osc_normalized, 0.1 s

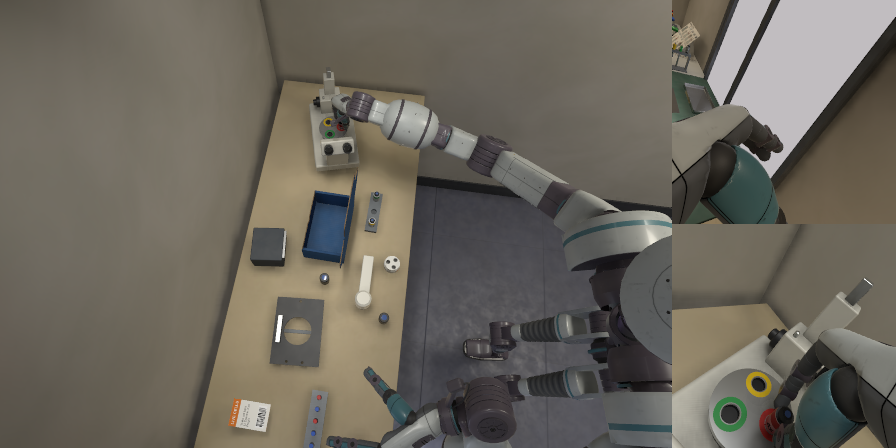R 729 -826 102, 1 0 -100, 39 -92 0, 7, tips 15 38 153, 29 74 155, 9 56 87. L 689 180 578, 78 -42 -47, -47 -88 1, 119, tips 21 14 152, 30 -130 154, 6 -130 154. Base. Camera 709 177 1518, 2 -38 -92, -100 -2 -2

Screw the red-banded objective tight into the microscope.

[0.000, 0.000, 0.000, 0.000, 0.000, 0.000, 1.00, 0.000, 0.000, 0.000, 0.000, 0.000, 0.000, 0.000, 0.000, 0.000, 0.000, 0.000, 0.000, 0.000, 0.000, 0.000, -1.00, 0.000, 0.000, 0.000, 0.000, 0.000, 0.000, 0.000, 0.000, 0.000, 0.000, 0.000, 0.000]
